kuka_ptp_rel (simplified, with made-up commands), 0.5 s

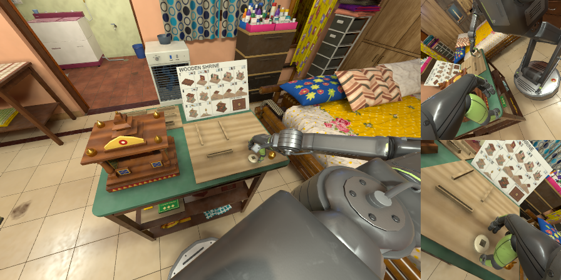R joints 96 111 -125 132 -147 47 -117, 301 -437 816, 0 0 -100, 95 -31 0, 59, tips 14 10 124, 24 84 125, 7 84 125, -10 41 66, -21 40 59. L joints 123 71 -113 102 137 -86 -73, 366 291 1040, -2 1 -100, 23 97 0, 33, tips 15 -23 124, 24 -71 125, 6 -71 126, -10 -40 66, -21 -39 60. Torso joints 383. Base. Head -34 48. Camera 86 -44 1350, 56 -37 -74, -56 -83 0

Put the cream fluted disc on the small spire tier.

R: PTP_REL {A1 3.03, A2 -1.05, A3 -5.66, A4 -0.96, A5 -3.80, A6 -0.59, A7 2.66}
R: GRIP(61.0)
L: PTP_REL {A1 -0.14, A2 0.04, A3 -0.08, A4 0.08, A5 -0.10, A6 0.18, A7 -0.10}
L: GRIP(33.2)
SET_torso({t1 1.5})
